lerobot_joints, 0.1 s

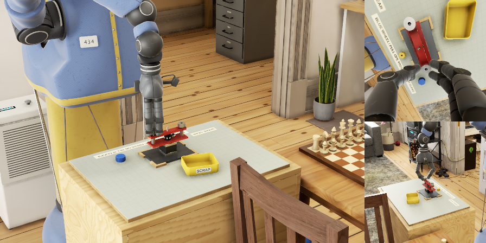R joints 137 15 -137 112 -44 30 -161, 703 -54 120, 0 0 -100, 95 -31 0, 18, tips 0 -22 177, 15 19 179, -15 19 178. Torso joints 526. Camera 2249 -754 894, -81 42 -41, 47 88 -1
{"j1.pos": 136.7, "j2.pos": 14.6, "j3.pos": -137.3, "j4.pos": 112.3, "j5.pos": -44.4, "j6.pos": 30.1, "j7.pos": -160.9, "grip.pos": 12, "thumb_x.pos": 0.0, "thumb_y.pos": -21.7, "thumb_z.pos": 177.1, "index_x.pos": 15.2, "index_y.pos": 19.1, "index_z.pos": 178.8, "middle_x.pos": -15.2, "middle_y.pos": 19.2, "middle_z.pos": 178.2, "t1.pos": 525.5}

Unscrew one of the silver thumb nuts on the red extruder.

{"j1.pos": 136.7, "j2.pos": 14.6, "j3.pos": -137.3, "j4.pos": 112.3, "j5.pos": -44.4, "j6.pos": 30.1, "j7.pos": -160.9, "grip.pos": 14, "thumb_x.pos": 0.0, "thumb_y.pos": -22.7, "thumb_z.pos": 177.1, "index_x.pos": 15.2, "index_y.pos": 21.4, "index_z.pos": 178.8, "middle_x.pos": -15.2, "middle_y.pos": 21.2, "middle_z.pos": 178.2, "t1.pos": 525.6}
